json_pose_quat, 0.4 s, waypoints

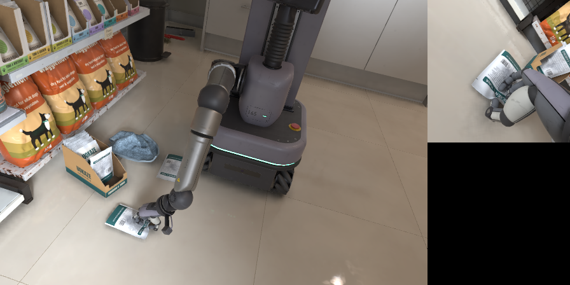R 514 -249 1, 0 0 -100, -5 -100 0, 8, tips 14 26 89, 15 56 90, 5 37 54, -8 35 48. Camera 1085 -10 829, -80 -11 -59, -24 96 16
{"arm": {"position": [0.514, -0.249, 0.001], "rotation": [0.002, 1.000, -0.027, 0.001], "gripper": 0.008, "thumb": [0.014, 0.026, 0.089], "index": [0.015, 0.056, 0.090], "middle": [0.005, 0.037, 0.054], "ring": [-0.008, 0.035, 0.048]}}

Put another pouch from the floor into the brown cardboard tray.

{"arm": {"position": [0.514, -0.249, 0.004], "rotation": [0.001, 1.000, -0.027, 0.000], "gripper": 0.002, "thumb": [0.015, 0.030, 0.088], "index": [0.016, 0.052, 0.089], "middle": [0.005, 0.037, 0.053]}}
